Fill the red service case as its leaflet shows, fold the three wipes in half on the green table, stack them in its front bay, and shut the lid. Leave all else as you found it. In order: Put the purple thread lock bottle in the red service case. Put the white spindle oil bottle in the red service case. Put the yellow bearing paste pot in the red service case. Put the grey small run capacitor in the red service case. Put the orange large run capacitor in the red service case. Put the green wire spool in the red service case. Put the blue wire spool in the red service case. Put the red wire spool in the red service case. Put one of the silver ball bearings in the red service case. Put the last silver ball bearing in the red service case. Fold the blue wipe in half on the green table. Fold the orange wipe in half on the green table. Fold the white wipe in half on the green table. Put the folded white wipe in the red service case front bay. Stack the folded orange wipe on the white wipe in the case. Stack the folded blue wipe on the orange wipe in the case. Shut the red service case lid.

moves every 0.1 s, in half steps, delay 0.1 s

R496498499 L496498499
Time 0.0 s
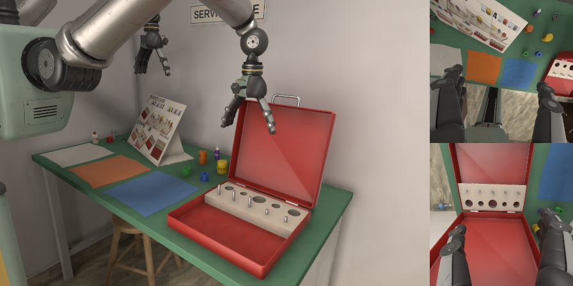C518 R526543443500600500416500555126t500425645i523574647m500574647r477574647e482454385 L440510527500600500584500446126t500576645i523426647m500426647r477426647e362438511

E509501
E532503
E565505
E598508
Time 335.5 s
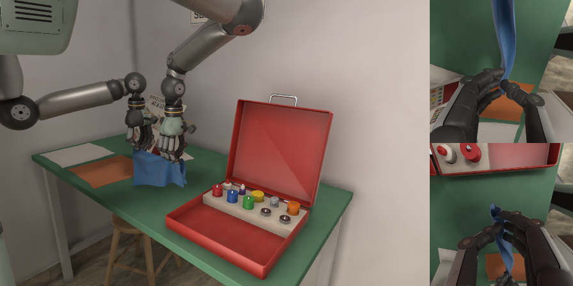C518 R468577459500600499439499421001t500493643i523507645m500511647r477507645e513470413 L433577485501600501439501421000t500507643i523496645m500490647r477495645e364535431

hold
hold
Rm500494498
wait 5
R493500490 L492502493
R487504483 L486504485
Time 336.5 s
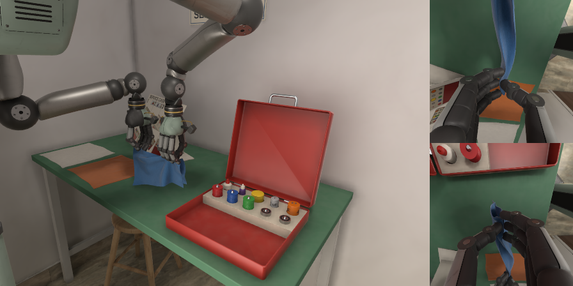C518 R468577459500600499439499421001t500493643i523506645m500511647r477507645e513470413 L433577485501600501439501421000t500507643i523496645m500490647r477495645e364535431

R479508473 L478506474
R474510467 L472510466
R471512462 L468512462
R470512460 L468512464
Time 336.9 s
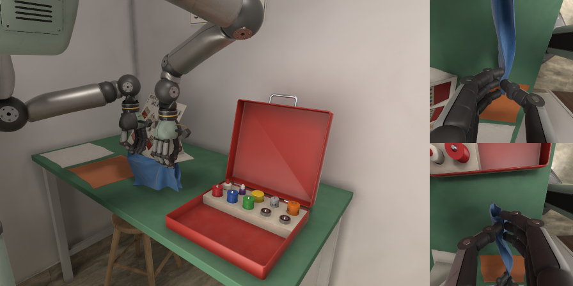C518 R464579453500600499439499421001t500493643i523506645m500511647r477507645e514473412 L428580479501600501439501421000t500507643i523496645m500490647r477495645e359536427

R472512463 L472512466
R478514471 L477514473
R489516486 L487516487
R501518502 L500520503
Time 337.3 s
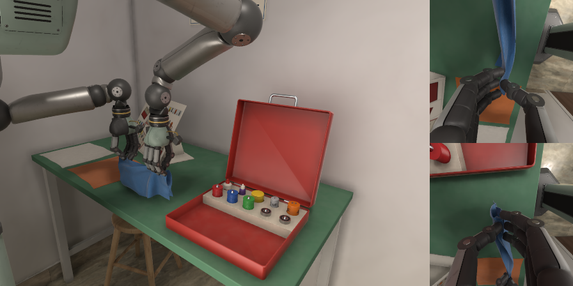C518 R459583446500600499439499421001t500493643i523506645m500511647r477507645e513477411 L423583473501600501439501421000t500507643i523496645m500490647r477495645e350535423

R513522513 L509522516
R515522519 L516520521
R516520521 L517520522
R516520521 L516522521
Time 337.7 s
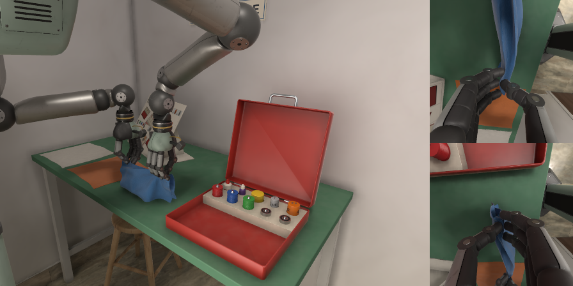C518 R461587449500600499439499421001t500493643i523506645m500511647r477507645e512479411 L425588477501600500439501421000t500507643i523496645m500490647r477495645e351536427

R516520521e494500509 L513522520
R516520521 L514520522
R516520521 L515520523
R517522519 L516520521
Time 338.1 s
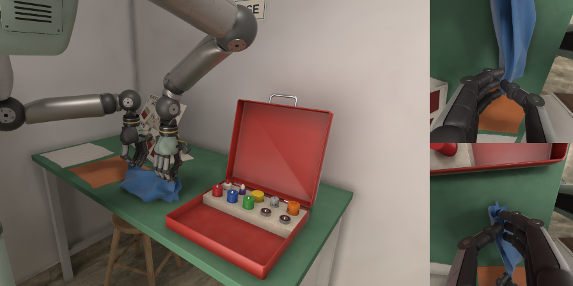C518 R465593454500600499439499421001t500493643i523506645m500511647r477507645e510480413 L429593482501600500439501421000t500507643i523496645m500490647r477495645e354537434

R519522521 L516522521
R516520521 L514522522
R515520519 L513520520
R516520521 L516520521
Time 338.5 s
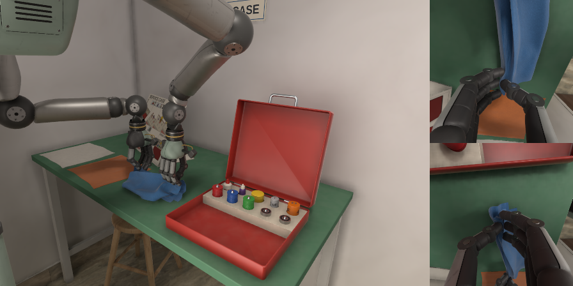C518 R469597459500600499439499421001t500492643i523506645m500511647r477507645e509481414 L433598487501600500439501421000t500507643i523496645m500490647r477495645e356536439

R516520521 L516520521
R517522519 L516520521
R516522521 L514520522
R516520521 L514522522
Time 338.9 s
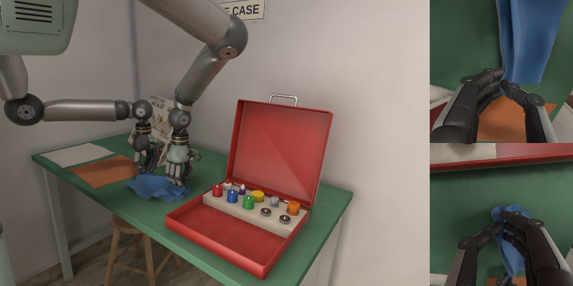C518 R473603464499600499439499421001t500492643i523506645m500511647r477507645e505484416 L437603492501600500439501421000t500507643i523496645m500490647r477495645e360536447

R516520521 L516520521
R515518519 L515518519
R513514513 L511514514
R506508508 L507508510
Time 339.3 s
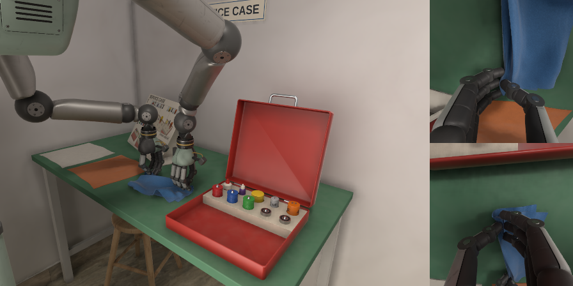C518 R476607468499600499439499421001t500492643i523506645m500511647r477507645e503486418 L440607496501600500439501421000t500507643i523496645m500490647r477495645e363535451

R502502503 L501504504
hold
hold
L499498498
R499500498 L499498498
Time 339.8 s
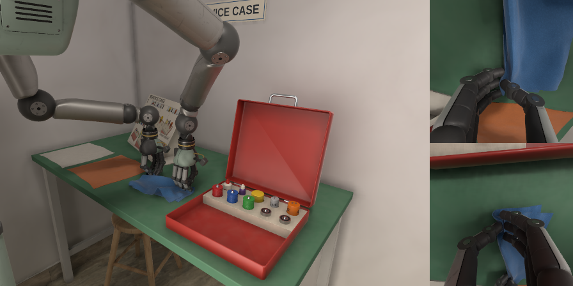C518 R477608469499600499439499421001t500492643i523506645m500511647r477507645e502487419 L441608497501600501439501421000t500507643i523496645m500490647r477495645e364534453

hold
hold
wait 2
R499492498 L499492498
R502484499 L499484498
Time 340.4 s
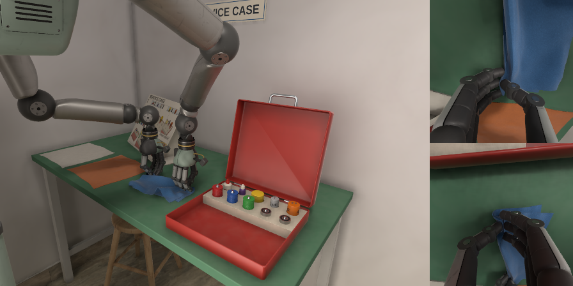C518 R477608469499600499439499421001t500492643i523506645m500511647r477507645e501487419 L441608497501600501439501421000t500507643i523496645m500490647r477495645e364534453

R502472499 L500472500
R500464500 L501464502
R501460502 L500462500
R503458500 L498460501
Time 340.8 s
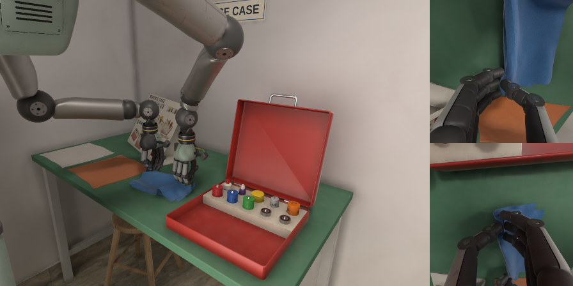C518 R477602470500600500439499421001t500492643i523506645m500511647r477507645e504484418 L441602497501600501439501421000t500507643i523496645m500490647r477495645e365534451

R500460500 L498458501
R500460500 L498460501
R501460502 L500460500
R503460500 L501460502
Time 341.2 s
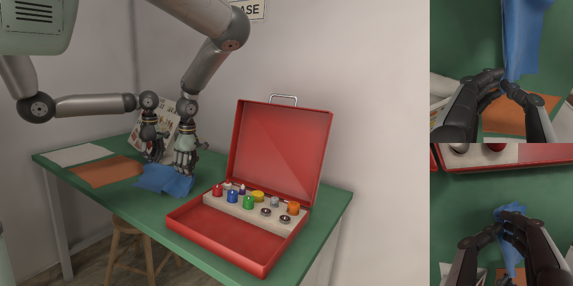C518 R478593470500600500439500421001t500492643i523506645m500511647r477507645e507479417 L441593498501600501439501421000t500507643i523496645m500490647r477495645e367535448

R502460499 L501460502
R500458500 L498458501
R500460500e506472505 L498458501
R500462500 L498462501
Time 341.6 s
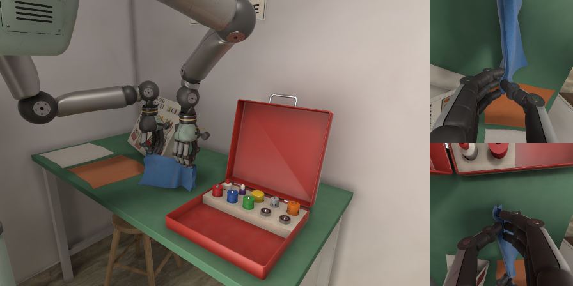C518 R479583470500600500439500421001t500492643i523506645m500511647r477507645e510472417 L441583498501600501439501421000t500507643i523495645m500490647r477495645e370534444

R499472498 L497474500
R498484497 L498486497
R494502492 L494502492
R490516487 L491514489
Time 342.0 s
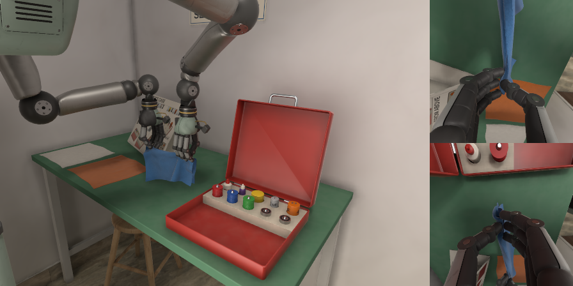C518 R479579470500600499439499421001t500492643i523506645m500511647r477507645e511470417 L441580498501600501439501421000t500507643i523495645m500490647r477495645e372534443

R487522483 L486520485
R485520481 L483520481
R484518479 L481520479
R483518478 L483520481
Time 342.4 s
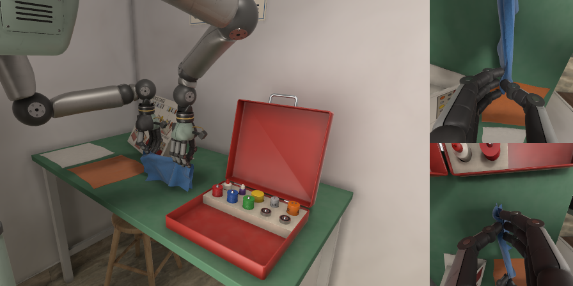C518 R476584466500600499439499421001t500492643i523506645m500511647r477507645e511473415 L438585494501600501439501421000t500507643i523495645m500490647r477495645e367535441

R483520478 L481520479
R486520478 L481518479
R486520478 L481520479
R483520478 L484520479
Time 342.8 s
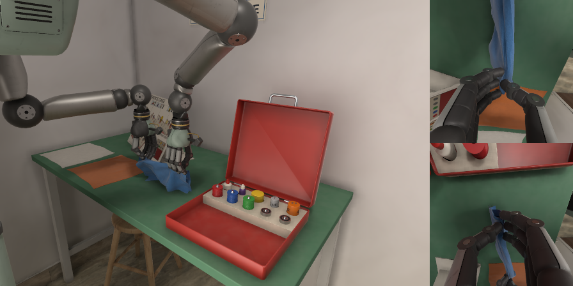C518 R472589461500600499439499421001t500492643i523506645m500511647r477507645e511477414 L435590490501600501439501421000t500507643i523495645m500490647r477495645e361536439

R483518478 L484520479
R484518479 L483518481
R484520479 L481518479
R483520478 L481520479
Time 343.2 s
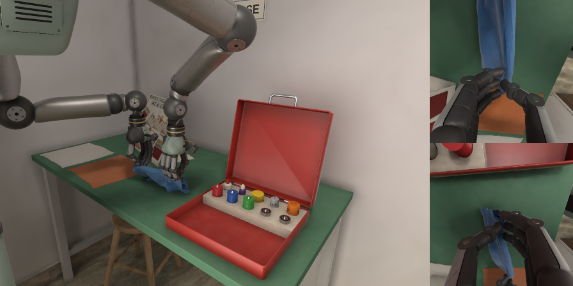C518 R469594457500600499439499421001t500492643i523506645m500511647r477507645e510480413 L431594485501600501439501421000t500507643i523495645m500490647r477495645e356537437

R485518477 L481520479
R485518477 L483520478
R484520479 L483518481
R483520478 L481520479
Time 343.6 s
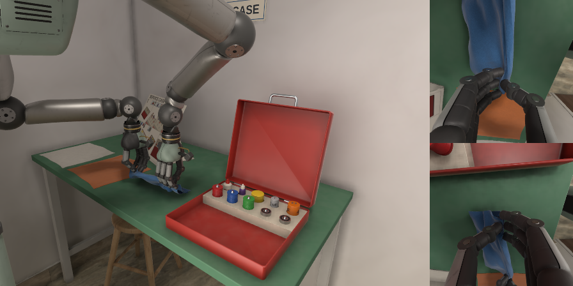C518 R466598453500600499439499421001t500492643i523506645m500511647r477507645e510483412 L428598481501600501439501421000t500507643i523495645m500490647r477495645e352537436

R483520478 L481520479
R486518478 L483518481
R483518478 L483518481
R483520478 L483520478
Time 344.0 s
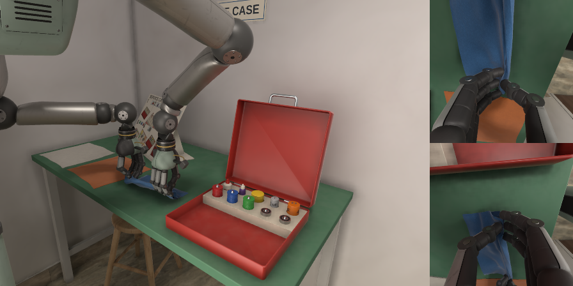C518 R462602449500600499439499421001t500492643i523506645m500511647r477507645e509486410 L425603477501600501439501421000t500507643i523495645m500490647r477495645e346537436

R486520478 L481520479
R486518478 L483518481
R489512486 L486514485
R491508489 L491510489
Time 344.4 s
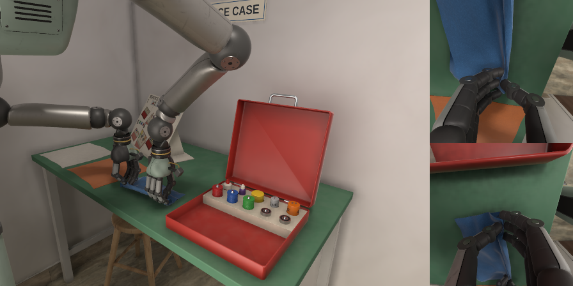C518 R459607444500600499439499421001t500492643i523506645m500511647r477507645e507490409 L421608473501600501439501421000t500507643i523495645m500490647r477495645e340536436

hold
L497500500
hold
hold
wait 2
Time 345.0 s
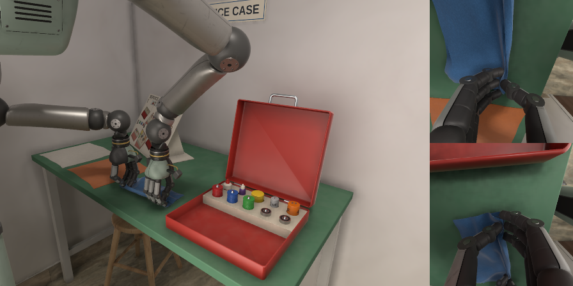C518 R459607444500600499439499421001t500492643i523506645m500511647r477507645e507491409 L421608472501600501439501421000t500507643i523495645m500490647r477495645e340536436

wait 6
R496500495 L496498495
R493500490 L493498490
R489498486e500498503 L487498487
R488498481 L484500482
R484498479 L484500479
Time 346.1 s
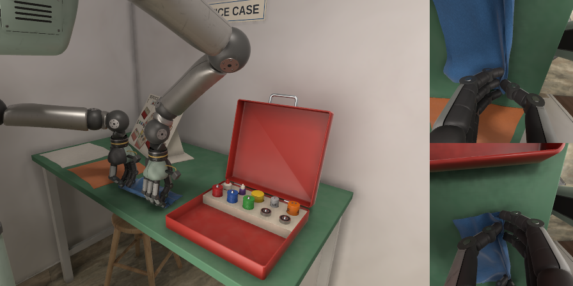C518 R457607442500600499439499421001t500492643i523506645m500511647r477507645e507491409 L419608470501600501439501421000t500507643i523495645m500490647r477495645e337536435

R483500478 L484498479
R484500479 L483498478
R484498479 L483498478
R483498478 L483500481
